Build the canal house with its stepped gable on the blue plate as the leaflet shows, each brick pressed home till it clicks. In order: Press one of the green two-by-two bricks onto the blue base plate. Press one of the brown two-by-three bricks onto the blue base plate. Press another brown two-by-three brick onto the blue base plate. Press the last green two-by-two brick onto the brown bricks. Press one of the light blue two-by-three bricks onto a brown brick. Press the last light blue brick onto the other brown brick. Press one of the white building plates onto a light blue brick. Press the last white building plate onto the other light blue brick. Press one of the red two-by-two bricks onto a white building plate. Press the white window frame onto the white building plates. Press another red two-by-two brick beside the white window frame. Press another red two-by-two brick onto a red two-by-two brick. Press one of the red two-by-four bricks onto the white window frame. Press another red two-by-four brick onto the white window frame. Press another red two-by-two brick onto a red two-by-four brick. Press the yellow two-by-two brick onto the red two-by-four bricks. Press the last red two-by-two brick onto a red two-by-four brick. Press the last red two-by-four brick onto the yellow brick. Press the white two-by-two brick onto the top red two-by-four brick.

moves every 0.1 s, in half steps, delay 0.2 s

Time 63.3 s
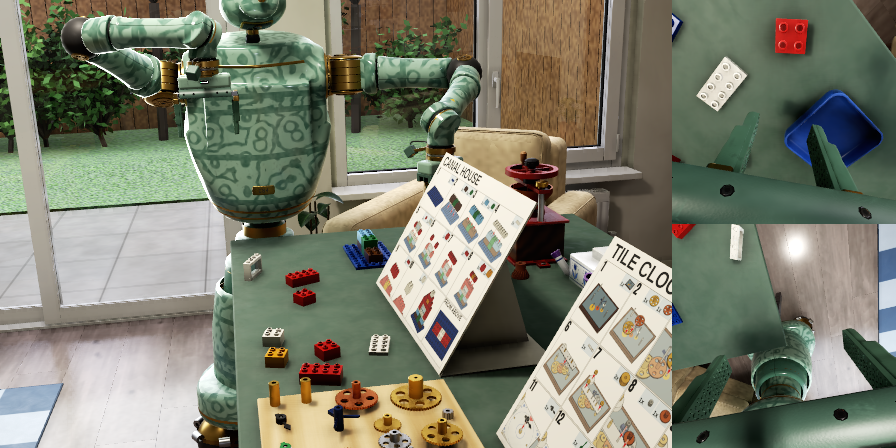C516 R429561676501600500401501487110e360508695 L565617698499600499575501567048e584542766

L595504541499470498500
L595502541502470499500
L595502541502470499500
L597504542499470498500
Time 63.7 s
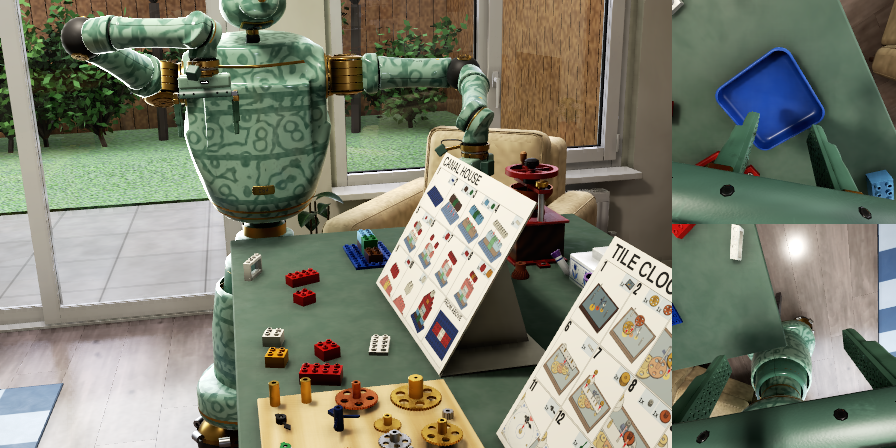C516 R429561676501600499401501487110e360508695 L586618706499600499557501582048e585543777

L595502541499472498500
L595502541501472497500
L594504539502472499500
L592506538500472500500
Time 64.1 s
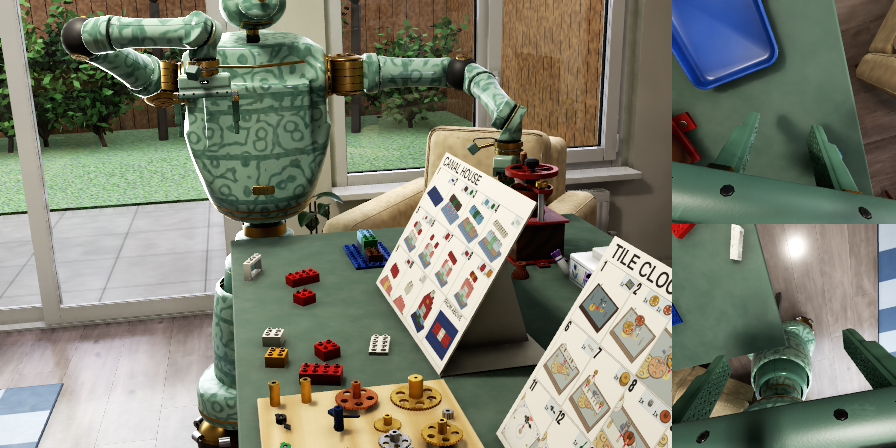C516 R429561676501600499401501487110e360508695 L608618715500600500537501593048e585543781

L585508536499474498500
L566510528501478497500
L547512521501484497500
L523508508
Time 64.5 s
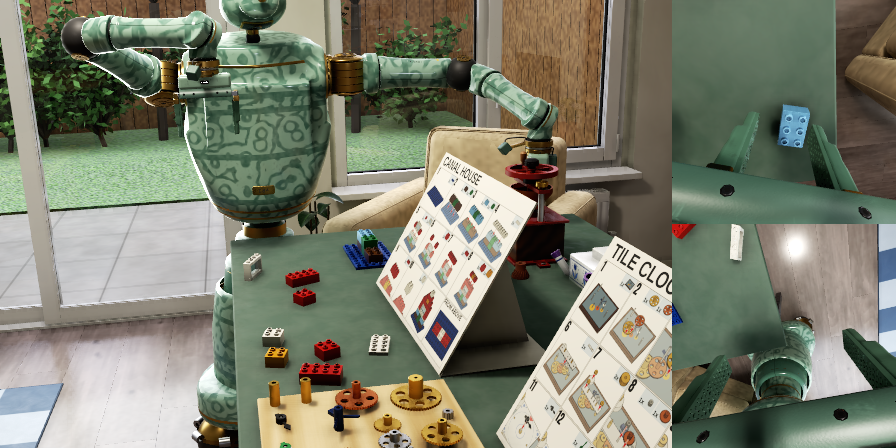C516 R429561676501600499401501487110e360508695 L626621723499600500518500598048e585544778

L508502503
hold
hold
L496518500
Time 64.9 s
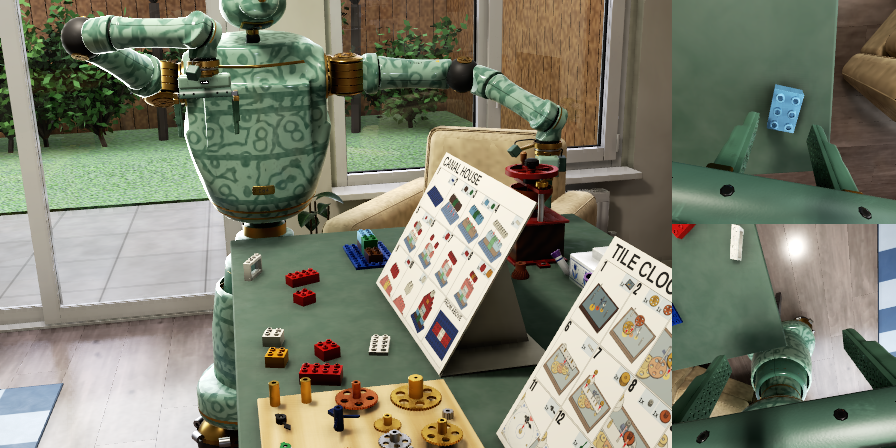C516 R429561676501600499401501487110e360508695 L629622724500600500515500599048e585544777

L494536500498498501500
L494542500
L496538501497500499500
L499524503
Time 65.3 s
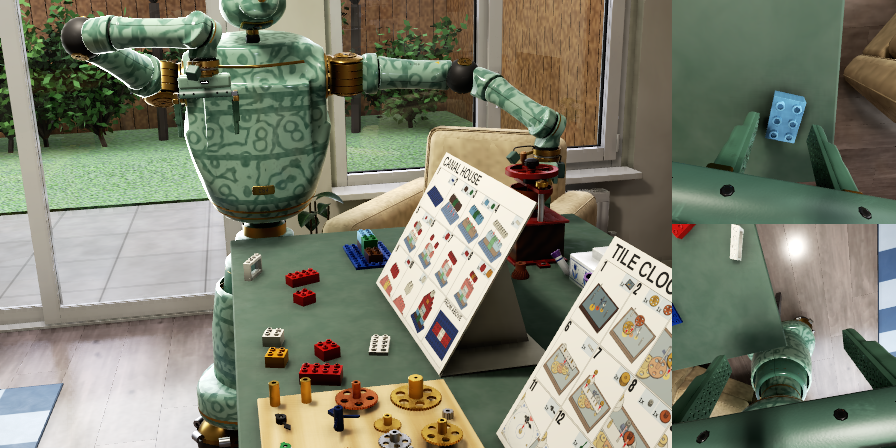C516 R429561676501600499401500487110e360508695 L628628724499600499514501599048e585545775

hold
hold
L500498500500500500460
L500498500500500500460
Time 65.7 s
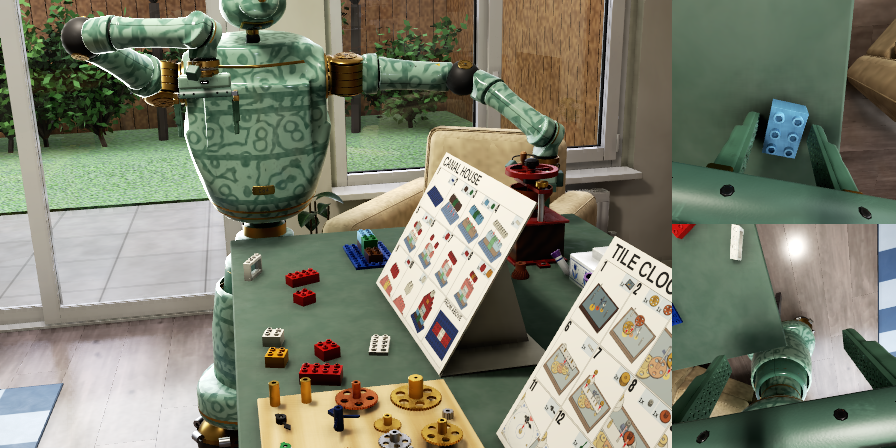C516 R429561676501600499401501487110e360508695 L628631724500600498514502599048e585546775

L500498500500500500460
L498498501500500500490
L498496501500500500490
L497478499500504500490
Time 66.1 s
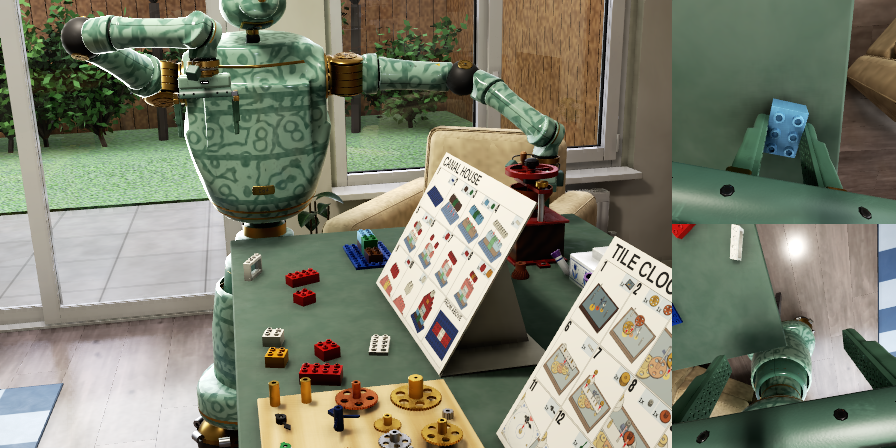C516 R429561676501600499401500487110e360508695 L628631724500600499514502599030e585546774

L493458494500508500500
L475448486500514500500
L453450473501520502500
L433462459501524502500
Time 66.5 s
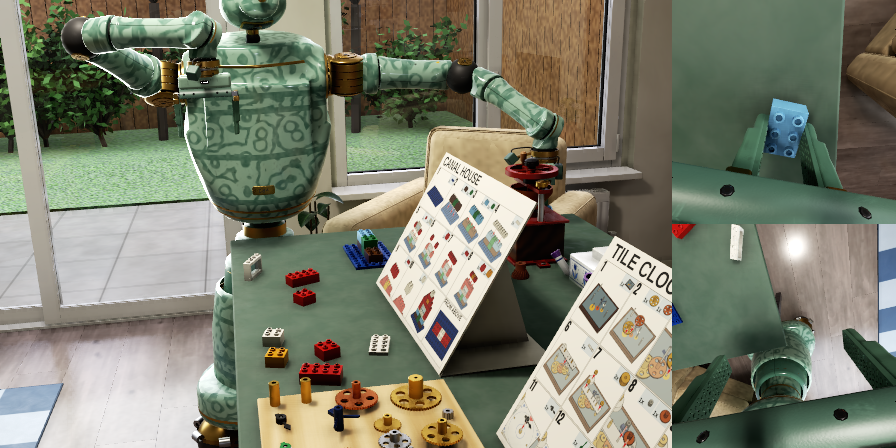C516 R429561676501600499401500487110e360508695 L626624722500600498521502598030e585544778

L416474449501526502500
L411486446501528502500
L408492445500528500500
L408496443500528500500
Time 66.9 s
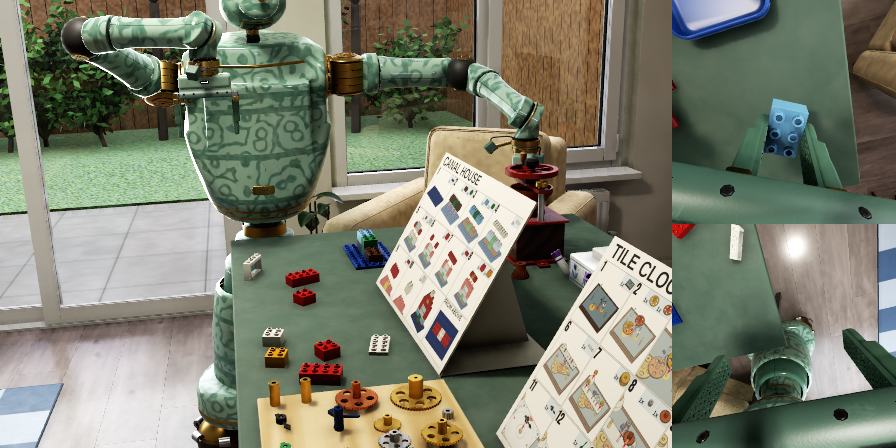C516 R429561676501600500401500487110e360508695 L608617712500600499540501592030e585543779

L408498443501528502500
L410498444501528502500
L410496444500528500500e496496446
L408496443500528500500
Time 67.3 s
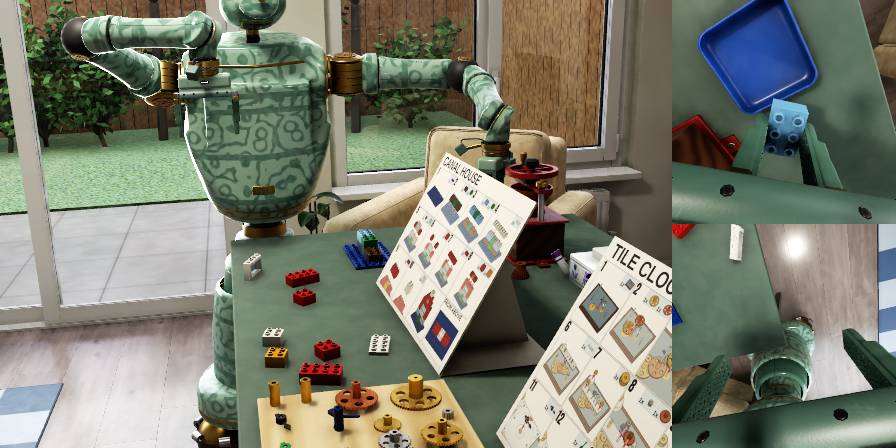C516 R429561676501600499401500487110e360508695 L588617700500600500558500581030e585544771

L410496444499528503500
L411498446501528502500
L408496443500528500500
L408496443500528500500
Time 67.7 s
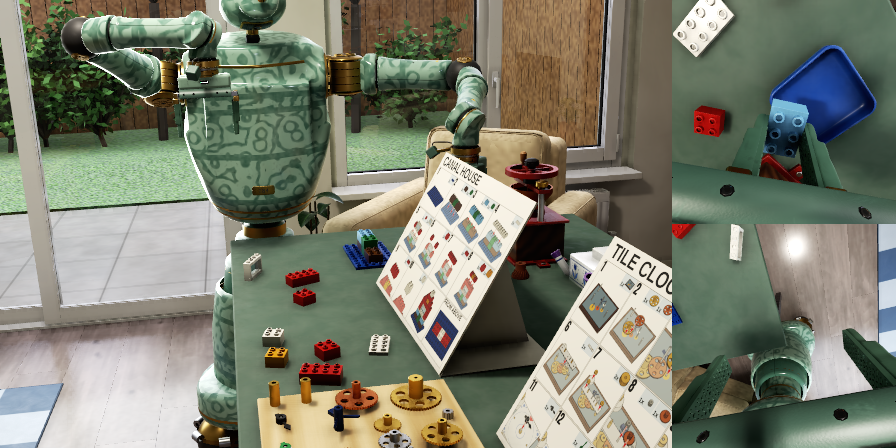C516 R429561676500600499401500487110e360508695 L568616688500600500574500567030e582543757

L410496444500528500500
L410496444498528501500
L410496444498528501500
L410496444500528500500
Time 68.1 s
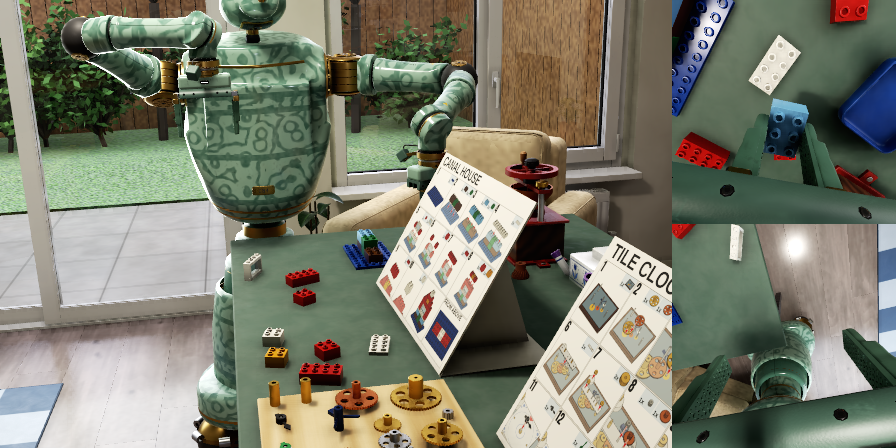C516 R429561676501600499401500487110e360508695 L547616675500600500587500549030e576544740

L410496444500528500500e448498426
L413498446498528501500
L419500452498526501500
L436506462500520500500
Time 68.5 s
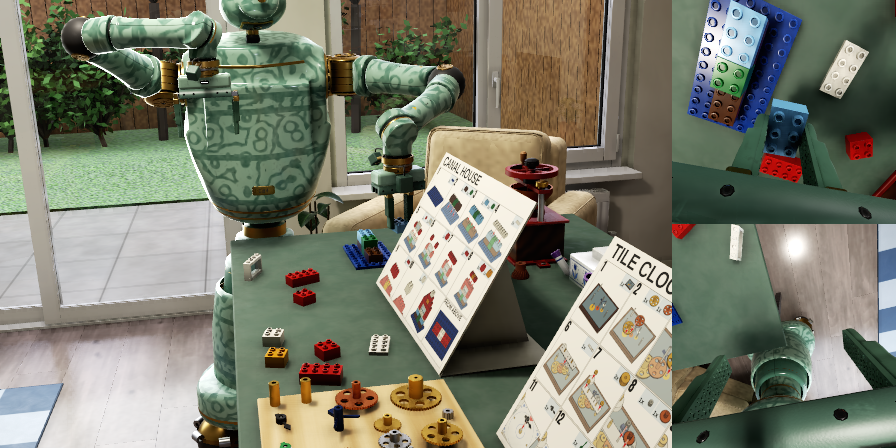C516 R429561676501600499401500487110e360508695 L527615663500600500596500529030e564545724

L455510472500514500500
L475508486498508501500
hold
hold
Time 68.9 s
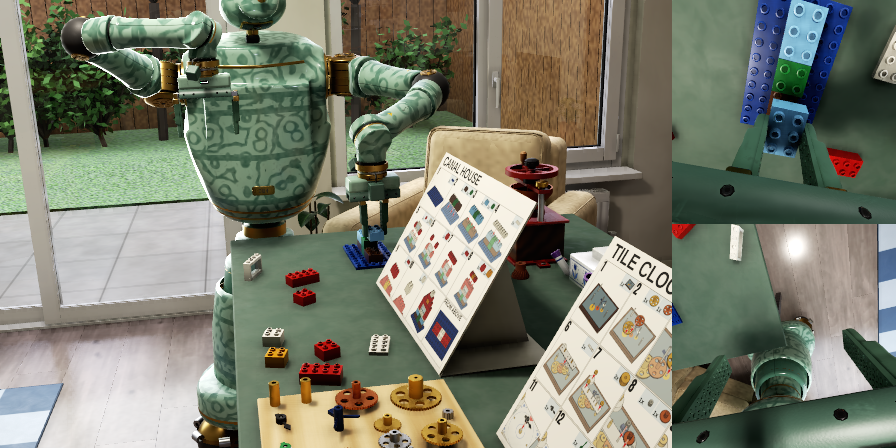C516 R429561676501600499401500487110e360508695 L516617657500600500598500518030e556547716

hold
L501510504
L501522504498500501500
L501524504
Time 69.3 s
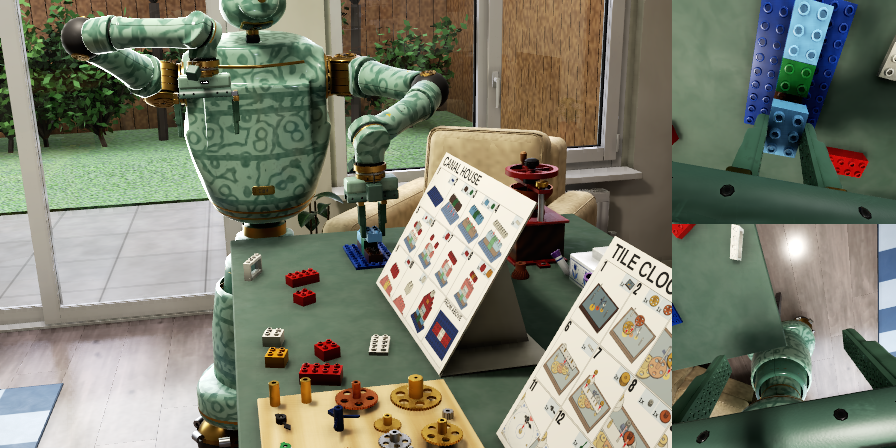C516 R429561676501600499401501487110e360508695 L516618657500600500598500517030e556547716

L501522504498500501500
L501516504
L499508503
L499502503
